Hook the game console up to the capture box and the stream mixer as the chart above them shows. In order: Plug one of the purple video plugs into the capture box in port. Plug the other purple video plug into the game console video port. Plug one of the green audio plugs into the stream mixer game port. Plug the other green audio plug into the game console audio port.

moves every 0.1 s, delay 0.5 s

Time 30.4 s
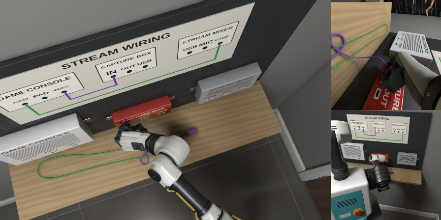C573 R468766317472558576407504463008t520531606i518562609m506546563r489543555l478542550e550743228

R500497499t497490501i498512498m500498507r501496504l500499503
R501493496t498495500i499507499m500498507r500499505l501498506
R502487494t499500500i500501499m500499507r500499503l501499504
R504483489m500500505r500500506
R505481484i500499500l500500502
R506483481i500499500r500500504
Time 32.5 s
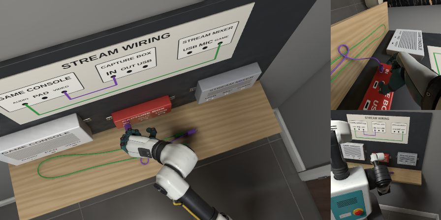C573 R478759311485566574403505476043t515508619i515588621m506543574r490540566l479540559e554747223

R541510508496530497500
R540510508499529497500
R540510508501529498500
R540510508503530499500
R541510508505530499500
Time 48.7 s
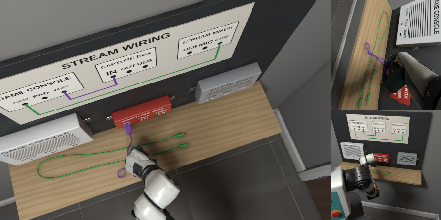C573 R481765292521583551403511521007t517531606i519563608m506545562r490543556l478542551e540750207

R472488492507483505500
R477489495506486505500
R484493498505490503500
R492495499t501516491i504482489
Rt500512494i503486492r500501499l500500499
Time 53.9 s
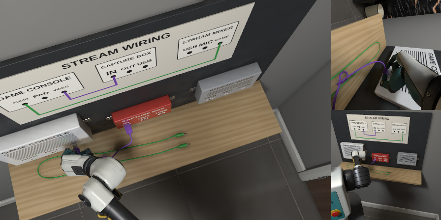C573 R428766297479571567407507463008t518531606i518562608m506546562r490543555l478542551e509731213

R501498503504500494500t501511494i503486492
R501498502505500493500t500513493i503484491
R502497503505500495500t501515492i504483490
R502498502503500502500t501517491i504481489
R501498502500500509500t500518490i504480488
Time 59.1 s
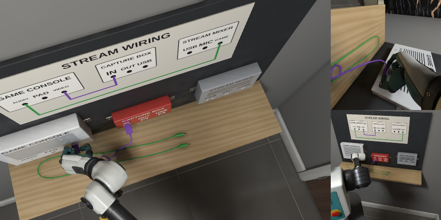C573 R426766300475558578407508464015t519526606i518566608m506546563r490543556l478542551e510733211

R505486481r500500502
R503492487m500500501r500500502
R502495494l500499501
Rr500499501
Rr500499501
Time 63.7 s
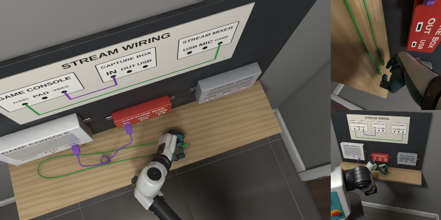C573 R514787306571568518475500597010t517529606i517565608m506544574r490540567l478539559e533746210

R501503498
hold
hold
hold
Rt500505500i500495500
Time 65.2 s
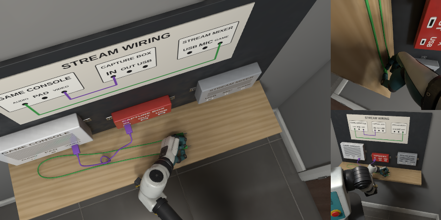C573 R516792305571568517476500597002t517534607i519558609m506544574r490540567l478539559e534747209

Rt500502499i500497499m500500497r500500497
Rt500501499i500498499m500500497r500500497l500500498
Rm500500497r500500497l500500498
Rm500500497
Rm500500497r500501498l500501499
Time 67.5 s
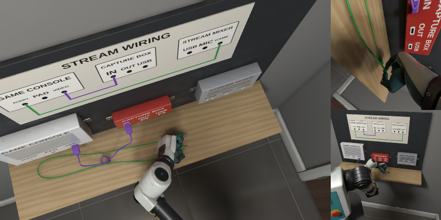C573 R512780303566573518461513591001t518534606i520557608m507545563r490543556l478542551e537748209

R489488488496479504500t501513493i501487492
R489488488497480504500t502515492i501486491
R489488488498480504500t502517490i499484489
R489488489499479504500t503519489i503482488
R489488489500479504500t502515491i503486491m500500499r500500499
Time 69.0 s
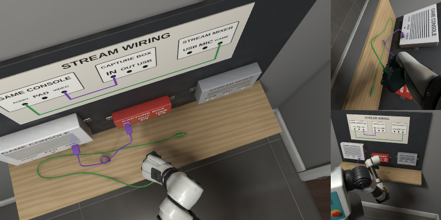C573 R494765288514584552401511509001t518534607i518556608m507545562r490543555l478542551e560750209

R490489490505480505500
R490490490506480505500
R489490490506480505500
R489490490506480506500
R490490491505483506500
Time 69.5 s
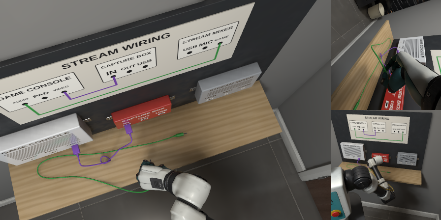C573 R487760283488580559404505474001t518534607i518556608m507545562r490543555l478542551e570747213

R493492493504486504500
R495495496502492502500t502520487i504482487
R498497498501496501500t501515491i503486491l500501499
Rt500511494i502490494m500501499r500501499
Rt501510494i502491494
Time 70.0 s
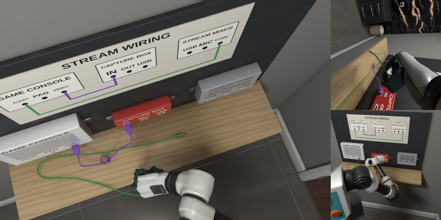C573 R481755279461571558418501443001t518534607i518556608m507545562r490543555l478542551e577741217

Rl501500500
Rt501510494m500500501r500500501
R499499499
hold
R498499499
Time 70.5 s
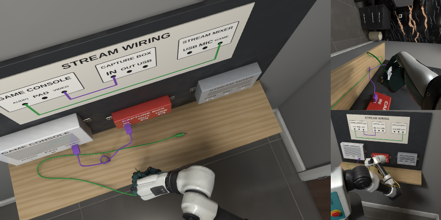C573 R480754278453568556424500436001t518534607i518556608m507545562r490543555l477543550e579739220

R499499499
hold
hold
B501498496
B505490484
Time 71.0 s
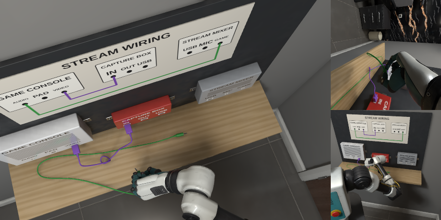C573 R480754278453568556424500436001t518534606i520556608m507546562r490543556l478542550e579739220

B510478466
B514467449
B517459437
B519455432
B519454430
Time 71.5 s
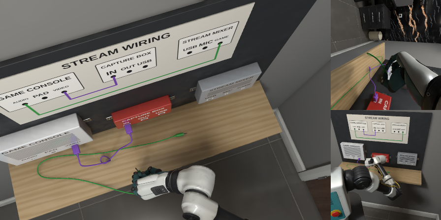C573 R481754278453568557423500436001t518534606i520556608m507546562r490543556l478542550e579739220

B518457434
B515464444
B511475460
B506486478
hold
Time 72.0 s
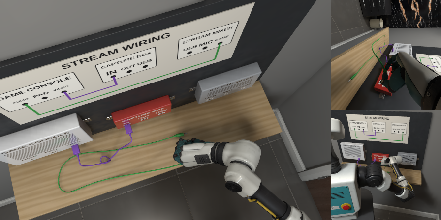C573 R517755304465568564412500453001t518534606i520556608m507546562r490543556l478542550e600739226

hold
hold
hold
hold
hold
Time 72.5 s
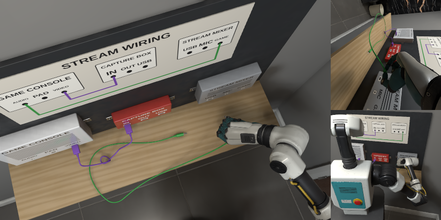C573 R548755318475568569406500466001t518534606i520556608m507546562r490543556l478542550e620739228

hold
hold
hold
R499498499
hold
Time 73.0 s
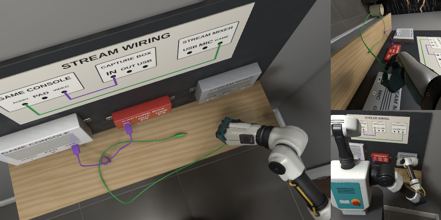C573 R547754317475568569406500466001t518534606i520556608m507546562r490543556l478542550e620739229

R503499502
R512499510
R523498520
R534497530
R539497533
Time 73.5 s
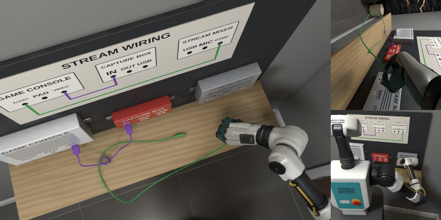C573 R547754317475568569406500466001t518534606i520556608m507546562r490543556l478542550e620739229

R538497531
R530498525500499500500
R517498514
hold
Rt502511494i501490494l500499501
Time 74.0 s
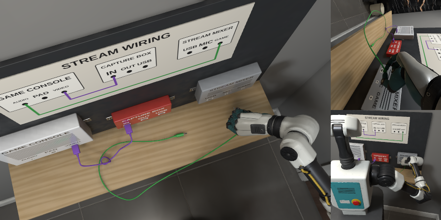C573 R558754326475568569406500466001t518534606i520556608m507546562r490543556l478542550e626732232

Rt502510495
hold
Rt501510495
Ri501491495
R499502501
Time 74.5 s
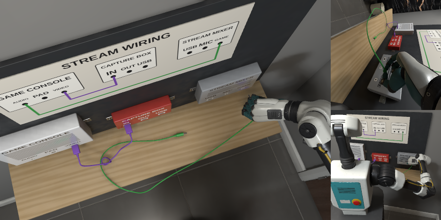C573 R568754335474568568406500465001t518534606i520556608m507546562r490543556l478542550e628725238

R499509506
R499517511
R498523514500501500500
R498523514
R497518513
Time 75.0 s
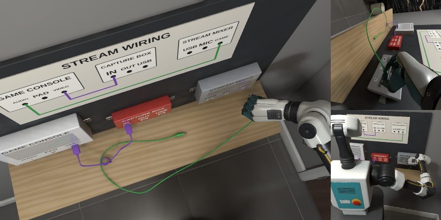C573 R568754335474568569406500465002t518534607i518556608m507546562r490543556l478542551e628725238

R497510510t501512493i502489493
R498504507t501510494i502491494
R499499504
R498497503i502491495
R497498503
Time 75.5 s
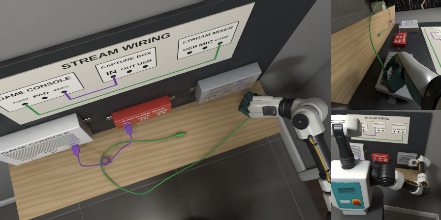C573 R568764341475568569406500466002t518534607i518556608m507546562r490543556l478542551e620730241

R498498503
R498498503
R498498503
R498498503t501511494i502490494
Rt501513493i502488492
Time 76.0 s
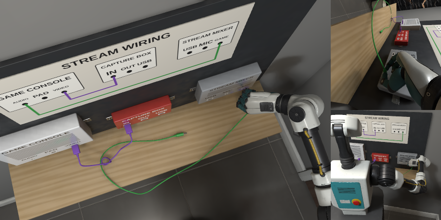C573 R567766345475568569406500466002t518534606i519556608m507546562r490543556l478542551e614731244

R499498501t500515492i501486491
Rt501517491i501484489
Rt502519489i503482488
Rt502521487i504481486
R499497501501500500500
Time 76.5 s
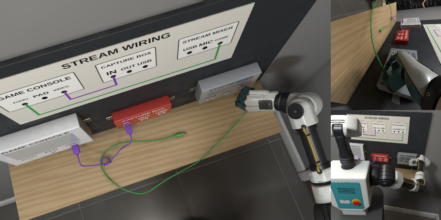C573 R566766347475568569406500466001t519535606i521556608m507546562r490543556l478542551e611731245

R498497502502500500500
R498497503504500501500
R498497504505500502500
R498497503505500502500
R497496504
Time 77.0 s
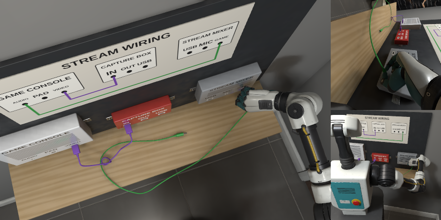C573 R566766347475568569406500466001t519535606i519556608m507546562r490543556l478542551e611731245

R497497505
R497498506
hold
R497497506
R497496506
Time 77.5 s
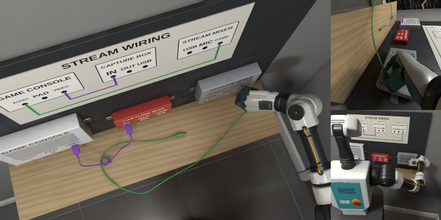C573 R566766347474564572406500466001t519535607i519556608m507546562r490543556l478542551e612731245

R496497507
R496500506
R497499505
R498498505
R498499505i504482488
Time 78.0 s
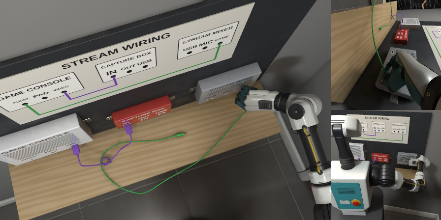C573 R566766348474564573406500466001t519535606i519556608m507546562r490543556l478542551e611731245

R497499506
hold
hold
R498500502
R499500500
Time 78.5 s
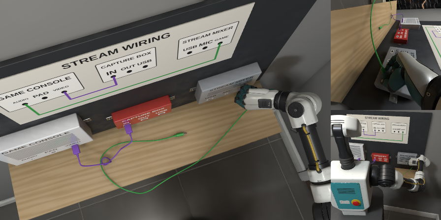C573 R566765349474564572406500466001t519535606i519556607m507546562r490543556l478542551e610731246

R500500498
R500500498
R499500500
R498500503
Rt501520486
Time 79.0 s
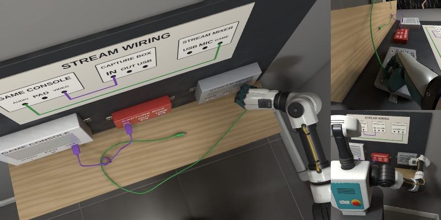C573 R566765349474563573406500466001t519535606i519556607m507546562r490543556l478542551e610731246

R498500502
hold
hold
R499500501t500516490i503485491
R499500500t500506497i501495498
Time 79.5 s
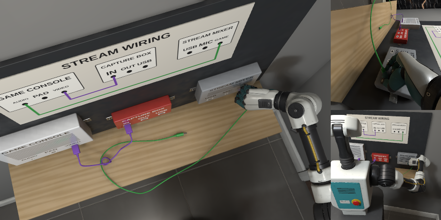C573 R566765349474563573406500466001t519535607i519556607m507546562r490543556l478542551e611731246

Rt500499500i500501500
Rt500496500i499503500
Rt500494500i499505500
R499498499t500490501i499511500m500499505r500498503l501499504
R500492497t499494501i499508500m500499506r500499503l500499503
R501487494t499497500m500500506r500498506l501498506
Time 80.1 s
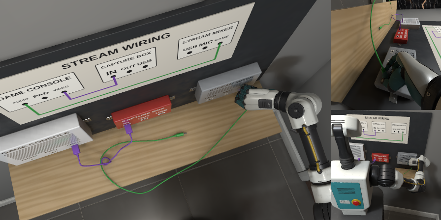C573 R566765349474563573406500466001t519535607i519556608m507546562r490543556l478542551e611731246

R503482489m500500506r500499503l500500503
R505481484m500499505l500500503
R506482481m500499504r500500502l500500502
R506486481
R503491487r500500502
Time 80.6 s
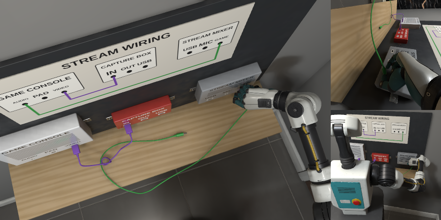C573 R565765349474563573406500466014t518526607i518566608m507545566r490542558l478541554e611731246

Rm500500501r500500502l501500501
Rr500500502
R499499499
Rr500499501l500499501
R499501501t500502499i501498499l500499500
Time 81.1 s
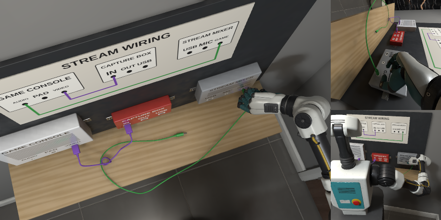C573 R568758342474563573406500466014t518526607i517567608m507544573r490541563l478540558e622729240

R496505506t500507498i501493498m500500498r500500499l500500498
R494510511500501500500t500504499i500497499m499500500r499500500l500500499
R493513513t501508497i501493497m500500497r500500498l500501498
R495514511501501500500t500498501i500503501m500500501r500500501l500500501
R496512507501501500500i499503502
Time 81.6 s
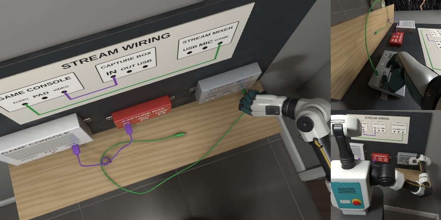C573 R568757341474563573406500466014t518526607i517567608m507544574r490541565l479539559e624728240

R498510503
R499507501l501500501
R499504499
hold
hold
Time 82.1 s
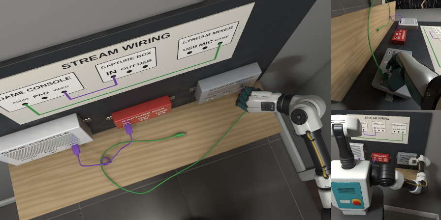C573 R566763346474563573406500467003t518534604i518561605m506544572r490540564l478539558e615731243

R500498499
hold
hold
hold
hold
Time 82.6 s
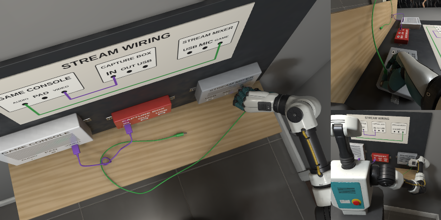C573 R566767348475563574405500467010t518529606i517565608m506544574r490540566l479539560e613732243

hold
R500497498
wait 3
Rt500505500i501495500
hold
Ri501495500
Ri500495500
Rt500501500i500495500
Rt500496500i501495500
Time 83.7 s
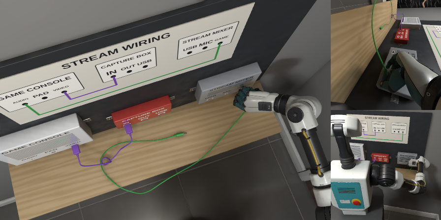C573 R566767347475563574405500467010t518529606i517565608m506544574r490540566l479539560e613732243

Rt501505497i502494496m500500499r500500499l500500499
Rt502514492i503488491m500500497r500500497l500500497
Rt502521488i503483487
Rm500500497r500500497l501500497
Rt502521488i504480487m500500497r500500497l501501498
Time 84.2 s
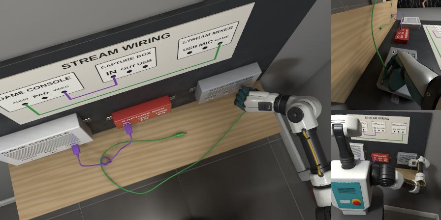C573 R566767347475563574405500467002t518534606i518558608m506544574r490540566l479539560e613732243

Ri504480486m500500497l501501498
Rm500500497r500500497l500500498
Rt502520487i504480485m500500497l500500498
Rm500500497r500501497l500500498
hold
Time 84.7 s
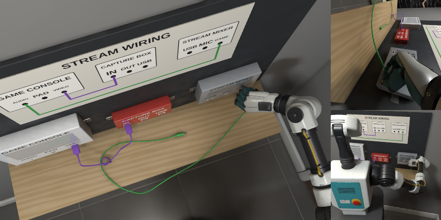C573 R566767347475563574405500467001t518534606i519557608m506544571r490540563l479539557e613732243

Rm500500497r500501498l500501498
hold
Rm500501498r500501498
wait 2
R499498501
R498497503
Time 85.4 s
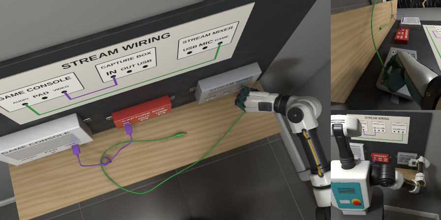C573 R566766347475563574405500467000t518535606i519557609m507544565r490541558l479540552e613732243

R497497504
R497497505
R497498506
R497499507
R497498507
R497497507
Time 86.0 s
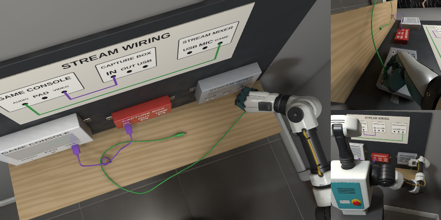C573 R566766347475563573406500467001t518535606i519557609m507545563r490542556l478541551e613732244

R496498507
R496500507
R497498506
R498497505
hold
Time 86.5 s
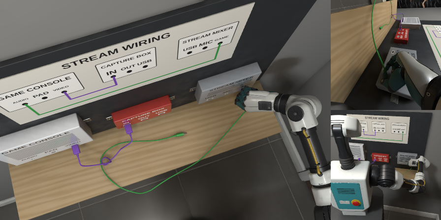C573 R566766348475563573406500467001t519535606i519557608m507545563r490542556l478541551e612732244

R497499506
hold
hold
hold
R498499502
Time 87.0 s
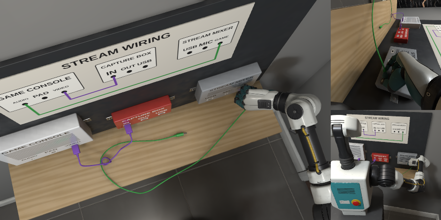C573 R566766349474563573406500467001t519535606i519557608m507545563r490542556l478541551e611731245

R499499499
R500499498
R500499497
R499499500
R498499502
hold
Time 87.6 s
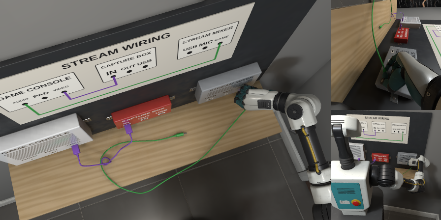C573 R566766349475563574405500467001t519535606i519556608m507545563r490542556l478541551e610731245

hold
R499498501
hold
hold
R499498500t500516491i503484489r499501500l500501500
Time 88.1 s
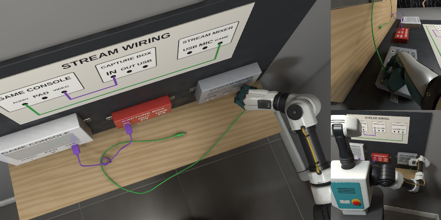C573 R566766349475563574405500467001t519535606i519556608m507545563r490542556l478541551e611732245

Rt500506497i501494497r500501500
Rt500499500i500501500r500499500l500499500
R499499499t500496501i499503500r500499500l500499500
Rt500494501i499505500
R499498499t499491499i498512499m500499505r500500503l500500503
R500493497t499494500i499509499m500498507r500499504l501499503
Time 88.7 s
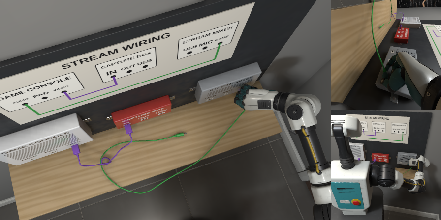C573 R566766349475563574405500467001t519535606i519556608m507545563r490542556l478541551e611731245

R501487494t499498500i499505500m500499509r500499507l501499506
R503482489
R505481484i500499500m500501504r500500504l500499504
R505483481r500500502l500500502
R505486481r500500502
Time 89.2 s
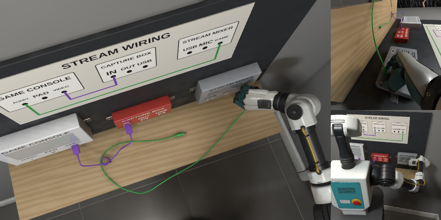C573 R566766349475563574405500467009t518529607i518562608m507544564r490541557l478541552e611732245

R503491487m500500501l501500501
hold
hold
hold
hold
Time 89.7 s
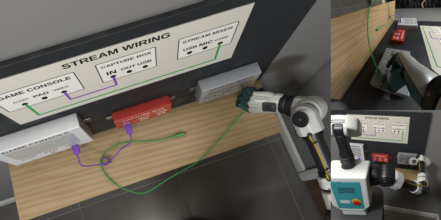C573 R567759344475563574405500468014t517527607i517567608m507544573r490540564l478539558e620730241

hold
R499498499
hold
hold
R505500495495505497500t500502499i500498499
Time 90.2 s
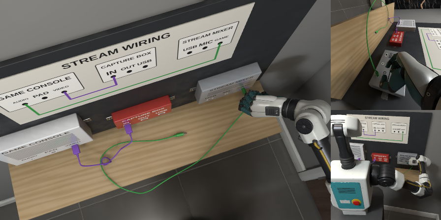C573 R568758341475563574405500467013t517527607i517567608m507544574r490540566l479539559e624728239

R513503492490511494500t500507497i501493497m500500498r500500498l500500498
R520505489485516492500t500503499i500497499m499500500r499500500l499500500
R523506487484519491500t501507498i501493498m500500498r500500498l500500498
R524507487484523490500t500497502i499502502m500500501r500500501l500500501
R524508488485524490500
R524508489486526491500i499504502r500500502
R524509489488526491500
